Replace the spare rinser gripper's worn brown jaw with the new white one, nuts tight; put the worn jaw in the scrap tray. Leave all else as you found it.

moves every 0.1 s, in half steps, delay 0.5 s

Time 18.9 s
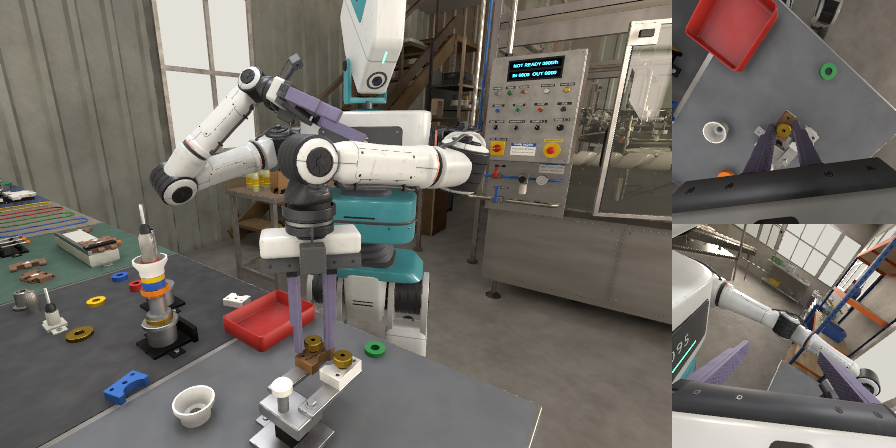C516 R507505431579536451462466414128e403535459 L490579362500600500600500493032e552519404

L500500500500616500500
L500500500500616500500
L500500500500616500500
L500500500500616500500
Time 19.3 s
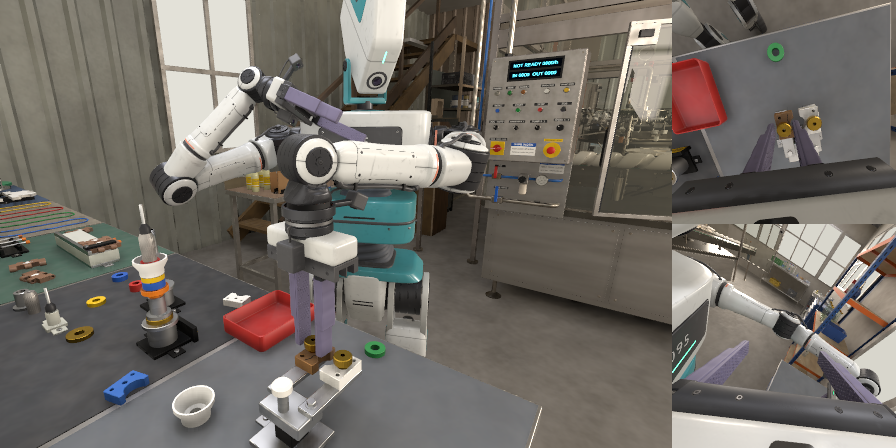C516 R507505431579536451462466414128e403535459 L490579362500600500557500418032e551519404

L500500500500616500500
L500500500500616500500
L501500498500616500500
L500500500500616500500
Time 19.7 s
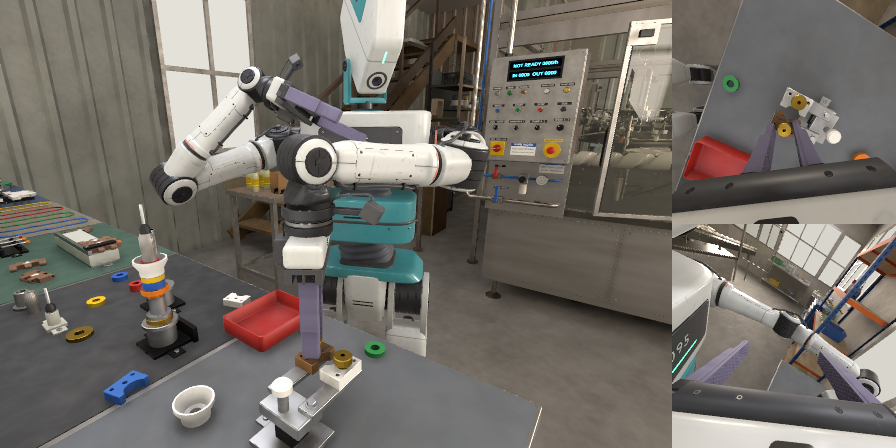C516 R507505431579536451462466414128e403535459 L490579362500600500473500404032e552518404

L500500500501616498500
L500500500500616500468
L500500500500616500500
L500500500500608500500
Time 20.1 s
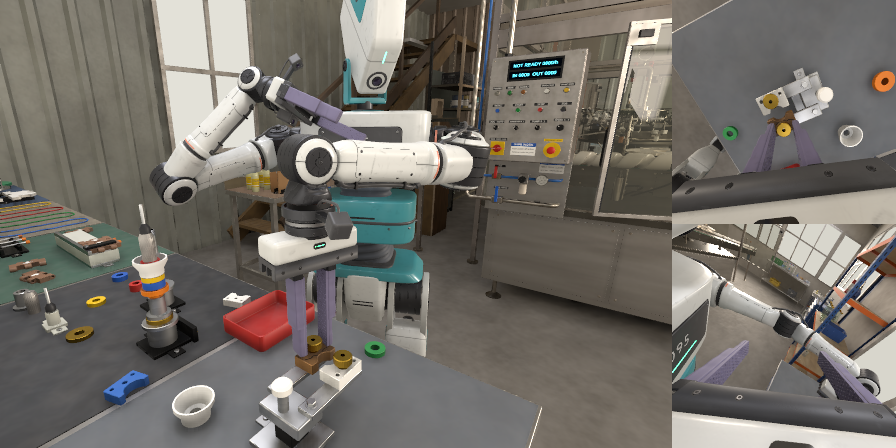C516 R507505431579536451462466414128e403535459 L490579361500600500408500460032e552518404

L500500500500566500500
L500500500500514500500
L500500500500454500500
L500500500500408500500
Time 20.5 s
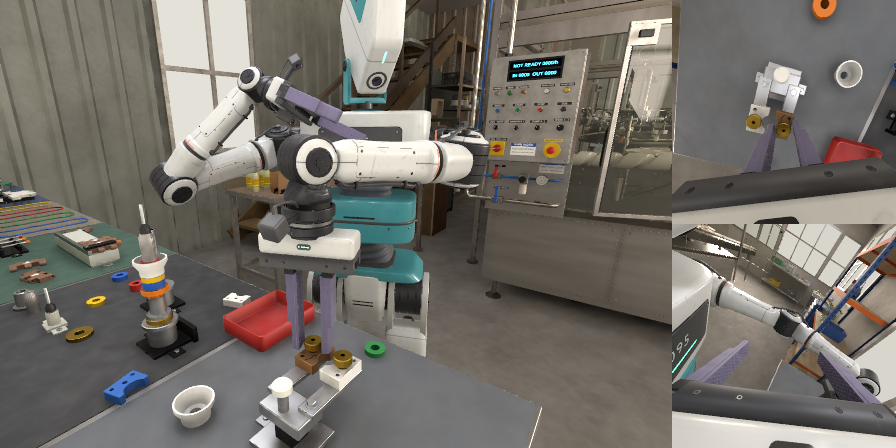C516 R507505431579536451462466414128e403535459 L490579361500600500411500546032e552517404

L500500500500388500500
L500500500500384500500
L500500500500384500500e499508502
L500500500500384500500
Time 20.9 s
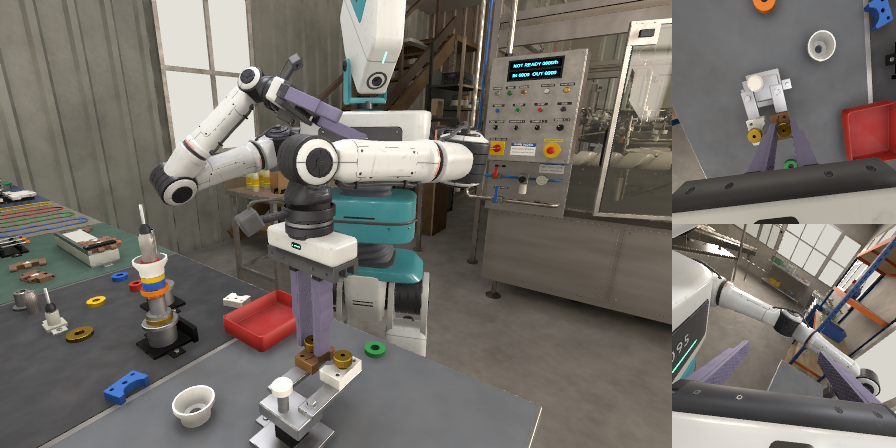C516 R507505431579536451462466414128e403535459 L490579361500600500418500558025e552517404

L500500500500384500500
L500500500500384500500
L500500500500384500500
L500500500500384500500
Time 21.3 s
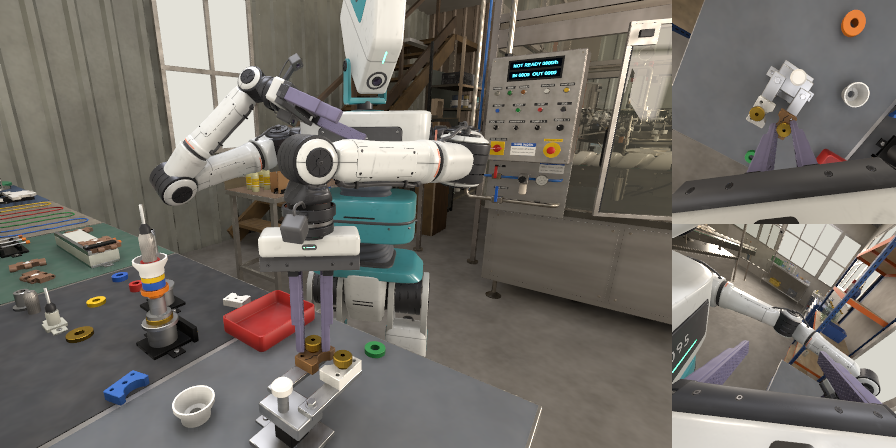C516 R507505431579536451462466414128e403535459 L490579361500600500403500475025e552518404

L500500500500384500500
L500500500500384500500
L500500500500384500500
L500498500500382500500
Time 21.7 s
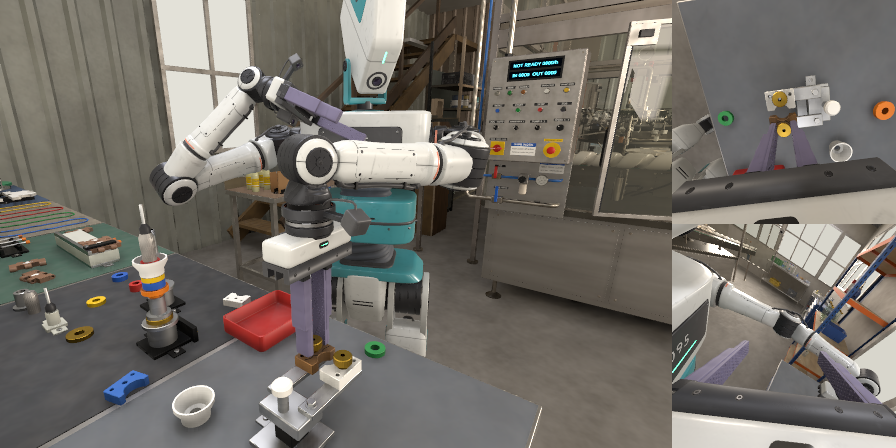C516 R507505431579536451462466414128e403535459 L490579361500600500448500414025e552518404

L500498500500382500500
L500498500500384500500
L500498500500384500500e500512503
L500498500500384500500
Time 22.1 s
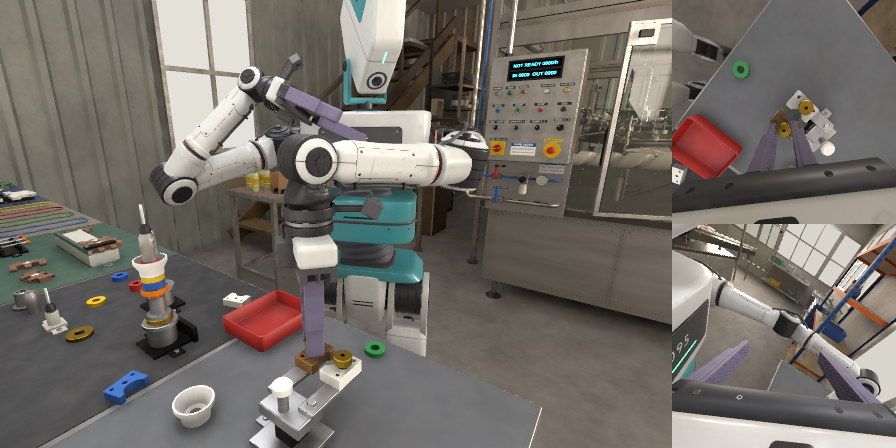C516 R507505431579536451462466414128e403535459 L490579361500600500543500410025e552518404

L500498500500384500500
L500498500500384500500
L500498500500384500500
L500498500500384500500
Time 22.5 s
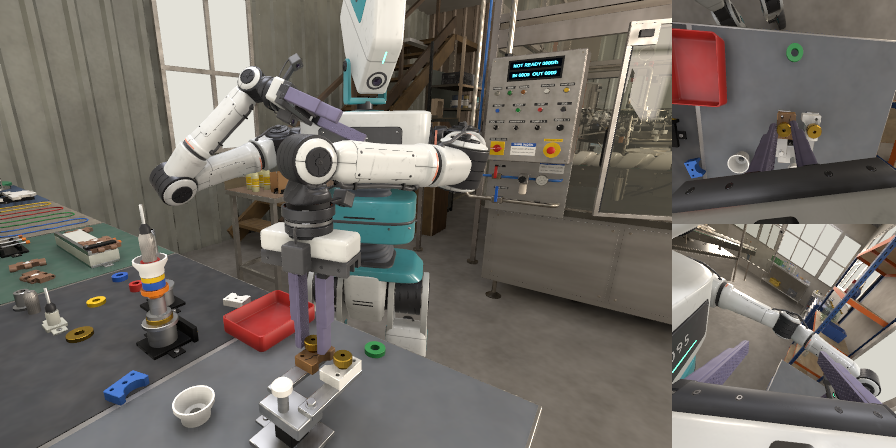C516 R507505431579536451462466414128e403535459 L490579361500600500597500477025e551520404

L500498500500384500500
L500498500500384500510
L500498500500384500507
L500498500500392500500
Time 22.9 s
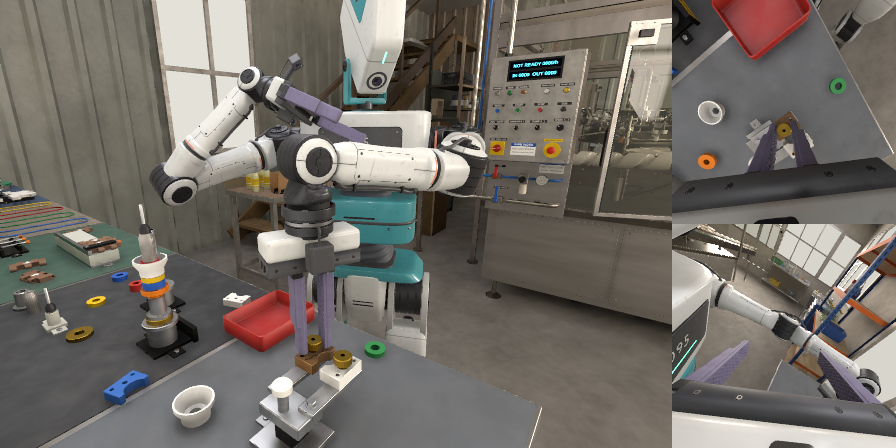C516 R507505431579536451462466414128e403535459 L490579361500600500579500561025e551521404

L502500501500432500500
L502502501500484500500
L500502500500546500500
L499500502500594500500
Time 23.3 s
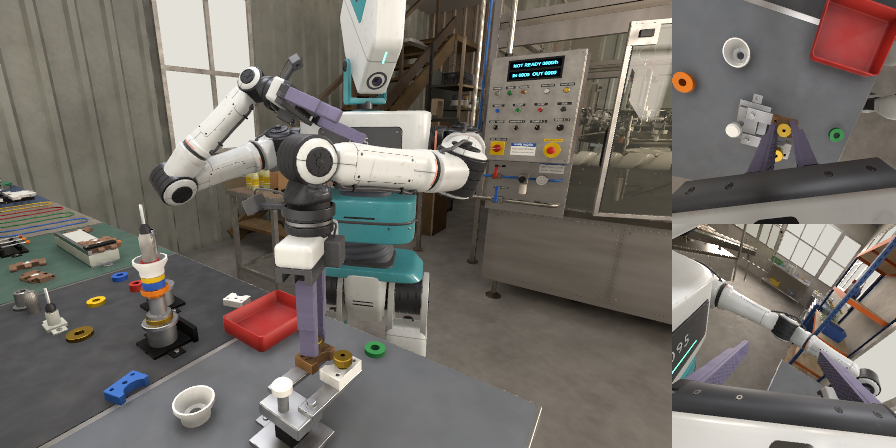C516 R507505431579536451462466414128e403535459 L490579361500600500503500600033e551522404

L500500500500614500500
L500500500500616500500
L500500500500616500500
L500500500500616500500
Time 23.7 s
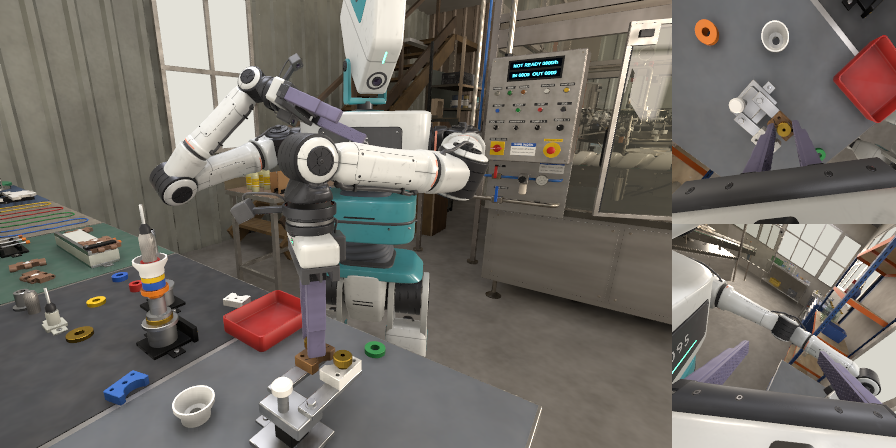C516 R507505431579536451462466414128e403535459 L490579361500600500489500599032e551522404

L500500500500616500500
L500500500500616500500
L500500500500616500500
L500500500500616500500
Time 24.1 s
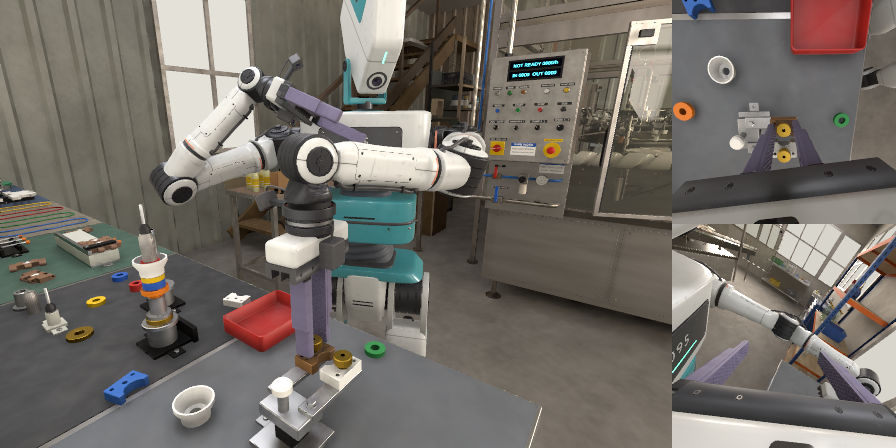C516 R507505431579536451462466414128e403535459 L490579362500600500569500573032e551520404

L500500500500616500500
L498500499500618500500
L498498499500618500500
L500500500502616501500
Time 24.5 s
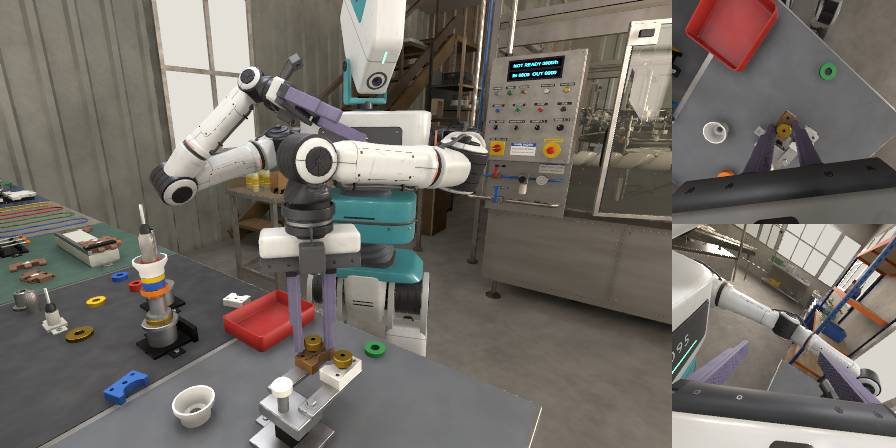C516 R507505431579536451462466414128e403535459 L490579362500600500600500493032e551519404

L500500500502616501500
L500500500500616500500
L500500500500616500500
L500500500500616500500
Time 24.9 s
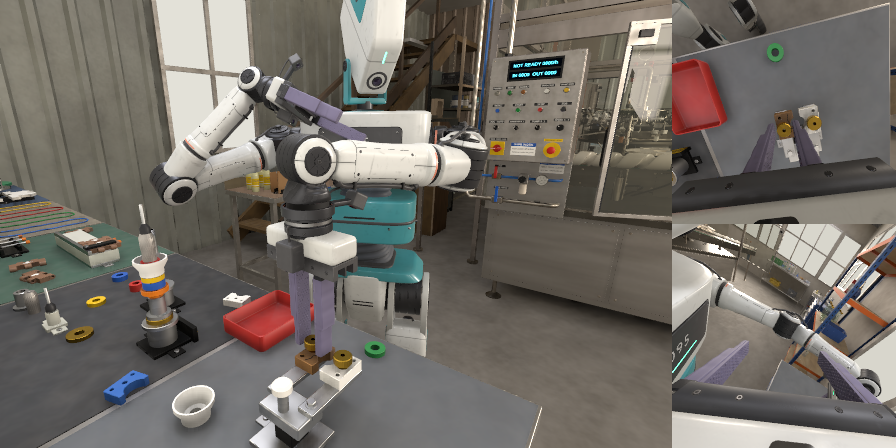C516 R507505431579536451462466414128e403535459 L490579361501600500565500424032e551518404

L501500498500616500500
L502500501500616500500
L500500500500616500500
L500500500500616500468
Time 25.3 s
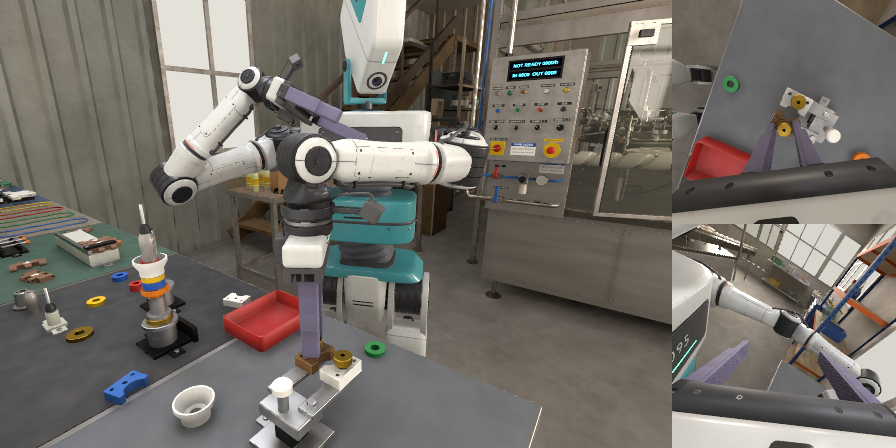C516 R507505431579536451462466414128e403535459 L490579362500600500483500401032e552518404

L500500500500616500500
L500500500500608500500
L500500500500566500500
L500500500500524500500
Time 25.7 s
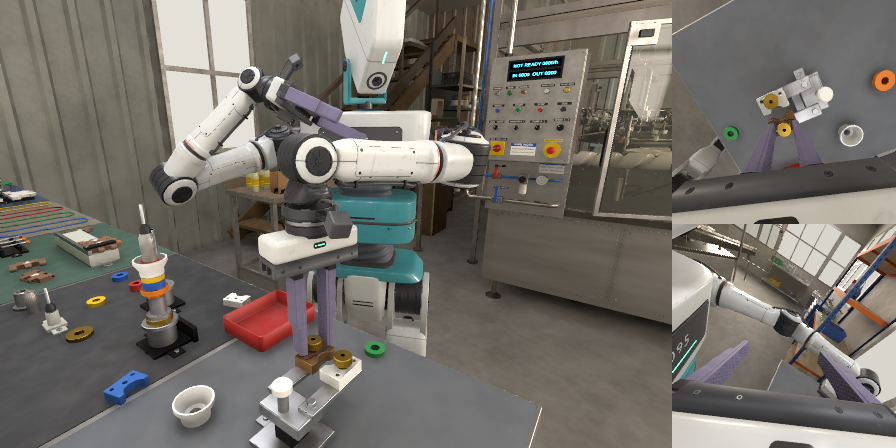C516 R507505431579536451462466414128e403535459 L490579362500600500408500461032e552517404

hold
hold
hold
hold
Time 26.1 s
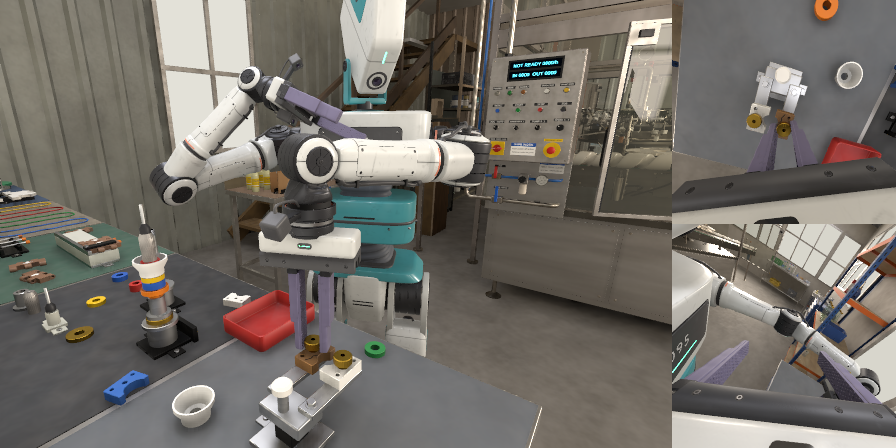C516 R507505431579536451462466414128e403535459 L490579362500600500405500532025e552517403

Re500500500 L500500500500450500500e496508502
L500498500500400500500
L500498500500384500500
L500498500500384500500
L500498500500384500500
L500498500500384500500
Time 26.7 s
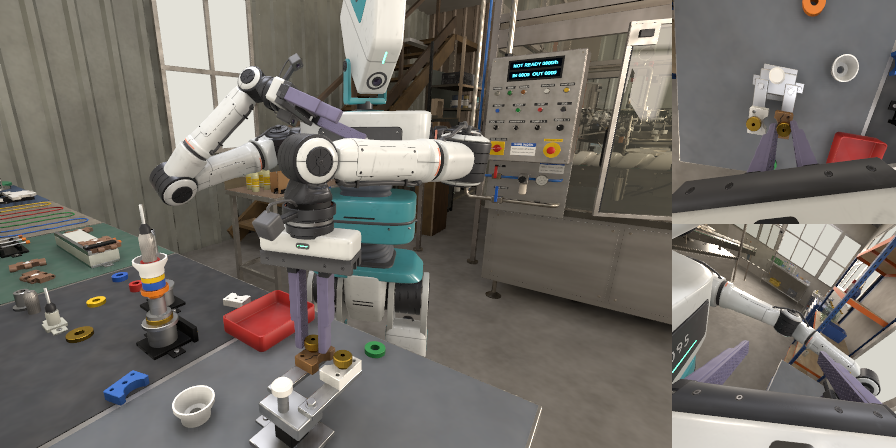C516 R507505431579536451462466414128e403535459 L490579362500600500404500529025e552517404

L500498500500384500500
L500498500500384500500
L500498500500384500500
L500498500500384500500
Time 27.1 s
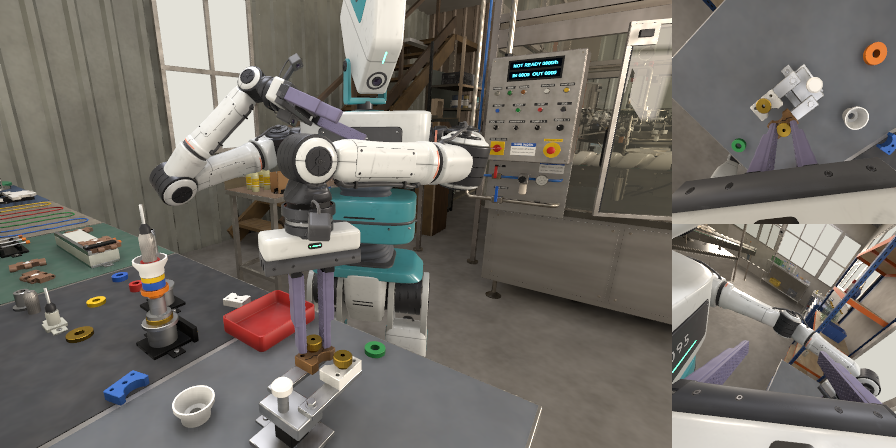C516 R507505431579536451462466414128e403535459 L490579362500600500416500445025e552518404

L500498500500384500500
L502498501500384500500
L502498501500382500500
L502498501500382500500
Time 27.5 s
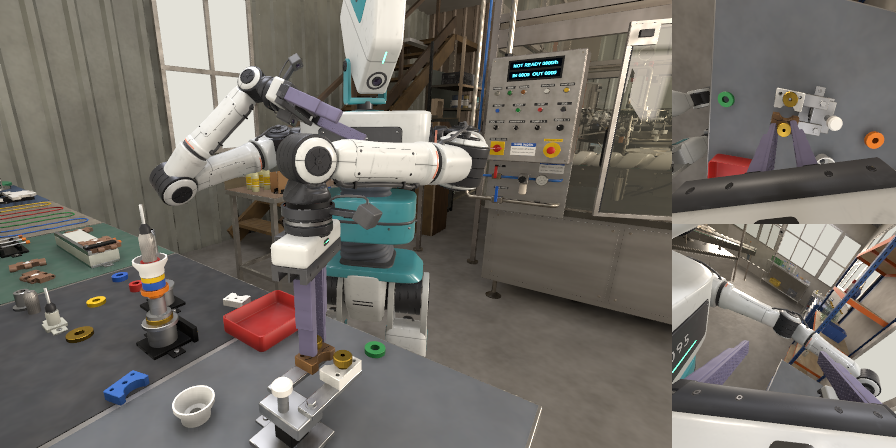C516 R507505431579536451462466414128e403535459 L490579361500600500489500401025e552518404

L500498500500384500500e500510503
L500498500500384500500
L500498500500384500500
L500498500500384500500
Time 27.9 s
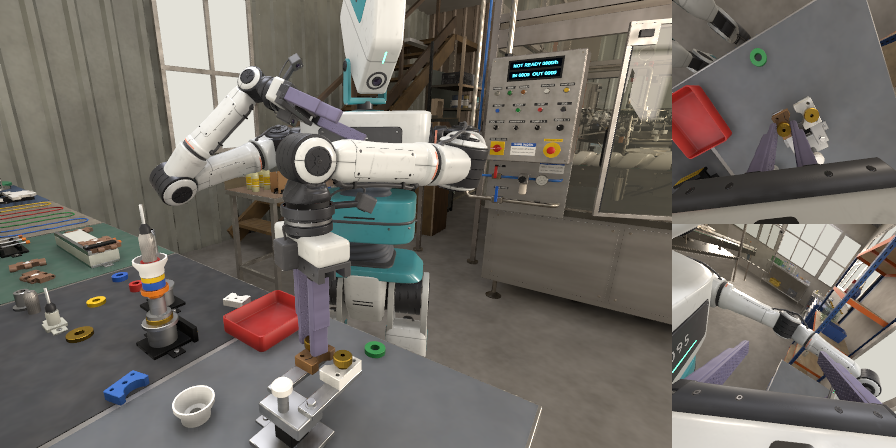C516 R507505431579536451462466414128e403535459 L490579361500600500570500429025e551518404

L500498500500384500500
L500498500500384500500
L500498500500384500500
L500498500498384499510
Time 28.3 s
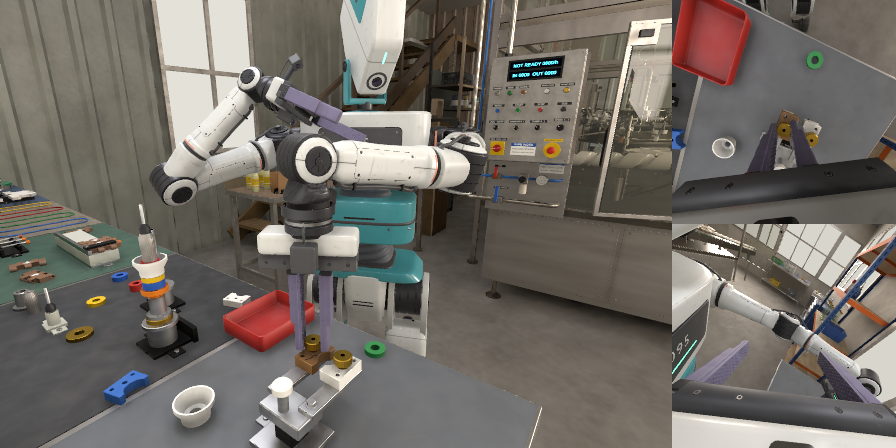C516 R507505431579536451462466414128e403535459 L490579361500600500599500510025e551520404

L500498500498384499508
L500498500500392500500
L500498500500432500500
L500498500500484500500
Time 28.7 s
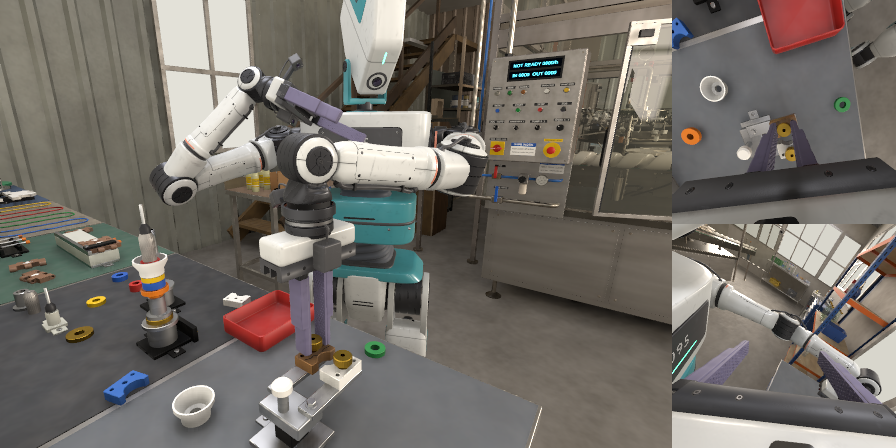C516 R507505431579536451462466414128e403535459 L490579361500600500555500583025e551521404

L499500502500546500500
L500502500500594500500
L500500500500612500500
L500500500500616500500
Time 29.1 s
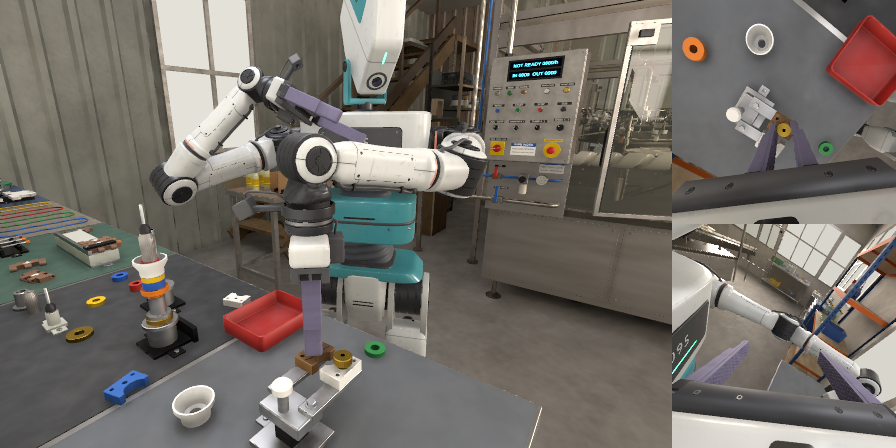C516 R507505431579536451462466414128e403535459 L490579361500600500478500597032e551521404

L500500500500616500500
L500500500500616500500
L500500500500616500500
L500500500500616500500
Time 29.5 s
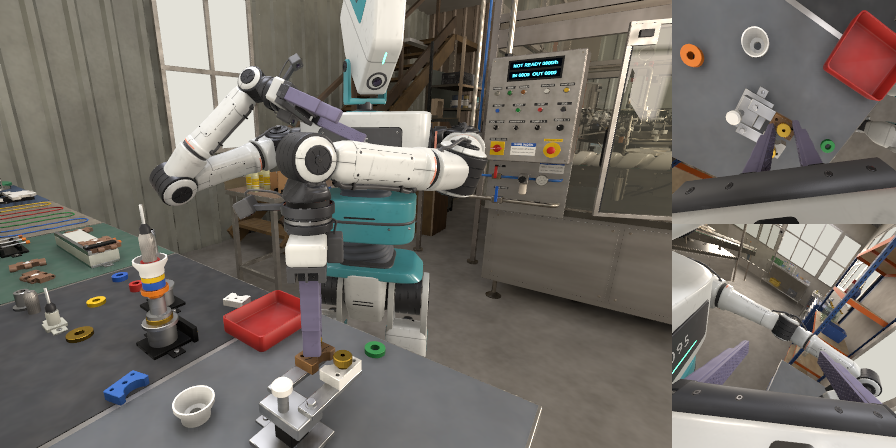C516 R507505431579536451462466414128e403535459 L490579361500600500521500598033e551520404

L500500500500616500500
L500500500502616501500
L500500500502616501500
L501500498500616500500
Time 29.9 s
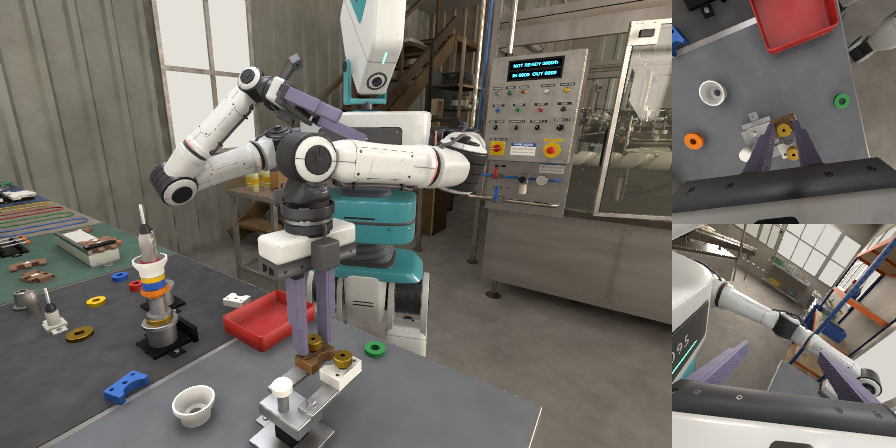C516 R507505431579536451462466414128e403535459 L490579362500600500589500546033e551519404

L500500500500618500500
L500500500500616500500
L500500500500616500500
L500500500500616500500
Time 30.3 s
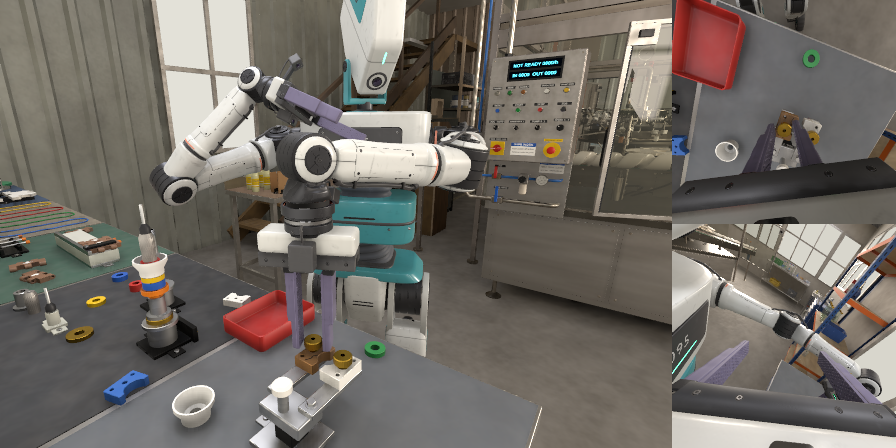C516 R507505431579536451462466414128e403535459 L490579362500600500596500471033e551519404

L500500500500616500500
L500500500500616500500
L500500500500616500500
L500500500500616500500
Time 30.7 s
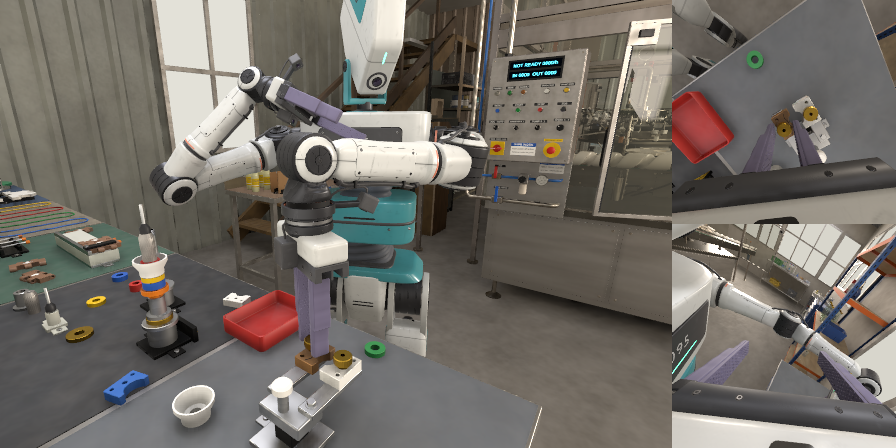C516 R507505431579536451462466414128e403535459 L490579361500600500527500404033e552518404

L500500500500616500500
L500500500500616500468
L500500500501616498500
L500500500501608498500
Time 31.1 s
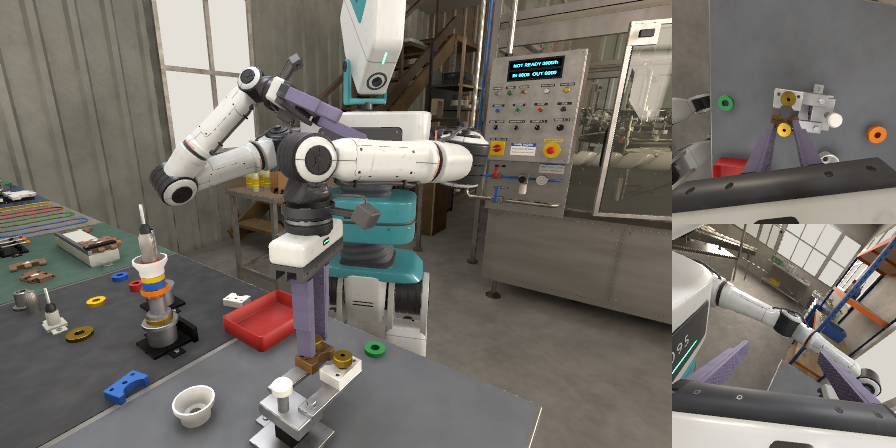C516 R507505431579536451462466414128e403535459 L490579362500600500442500418033e552517404

L500500500500568500500
L500500500500516500500
L500498500500454500500e498508499
L500498500500406500500
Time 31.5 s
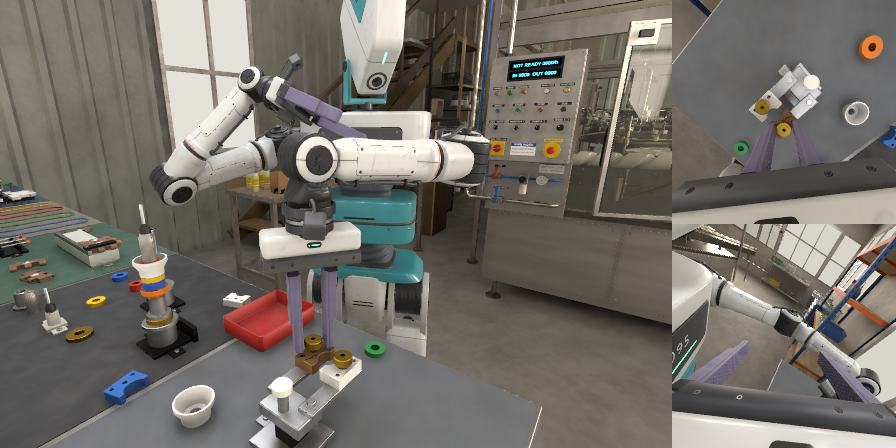C516 R507505431579536451462466414128e403535459 L490579362500600500400500493033e552516404

L500498500500388500500
L500498500500384500500
L500498500500384500500
L500498500500384500500
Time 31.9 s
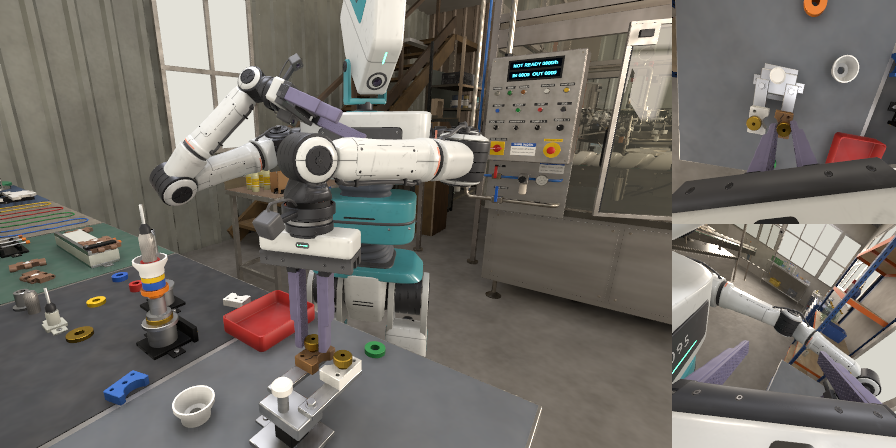C516 R507505431579536451462466414128e403535458 L490579362500600500404500527025e552517404

L500498500500384500500
L500498500500382500500
L500498500500382500500
L500498500500384500500
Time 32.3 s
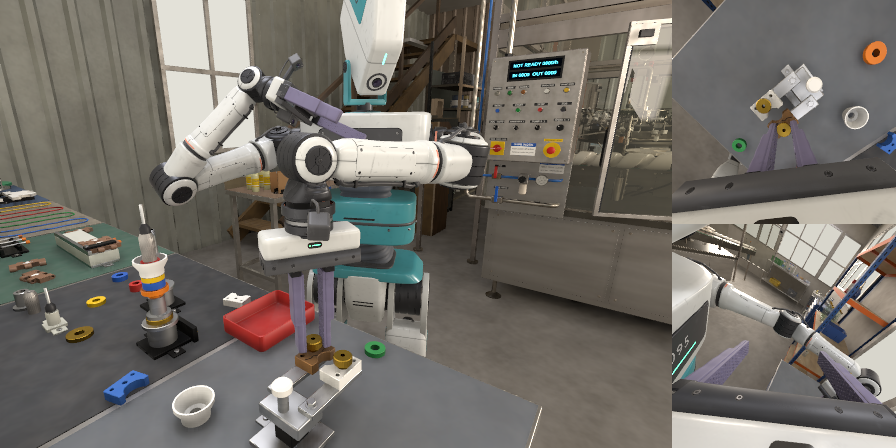C516 R507504431579536451462466414128e403535458 L490579362500600500416500445025e552518404

L500498500500384500500
L502498501500384500500
L502498501500384500500e500508500
L502498501500384500500
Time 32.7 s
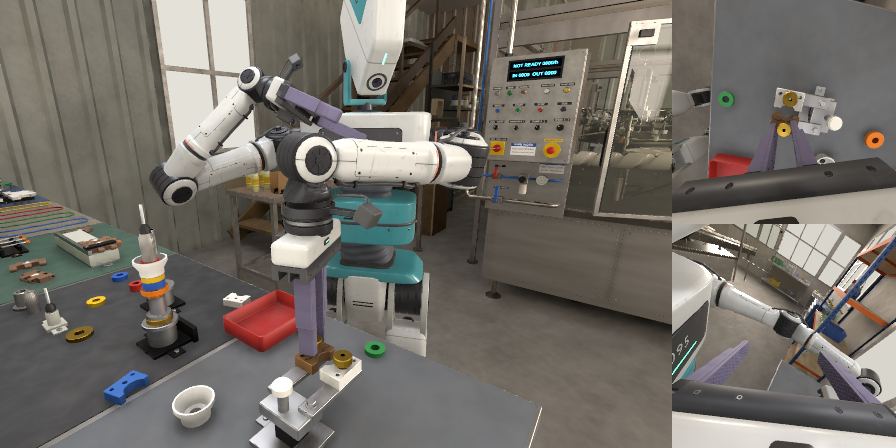C516 R507505431579536451462466414128e403535458 L490579361500600500490500401025e552518404

L500498500500384500500
L500498500500384500500
L500498500500384500500
L502498501500384500500
